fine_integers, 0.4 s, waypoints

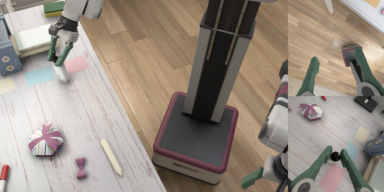R 314 -531 118, 61 -20 -77, -32 -95 0, 23. L 562 212 190, 0 0 -100, 0 -100 0, 100. Camera 915 15 913, -57 -20 -80, -35 94 1
31380,-53144,11795,28166,-4583,10245,2281,56189,21214,18979,-31411,6,7,10000

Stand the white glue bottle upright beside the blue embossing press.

28124,-53254,14172,26678,-7036,10283,1889,56193,21175,19011,-31409,9,3,10000
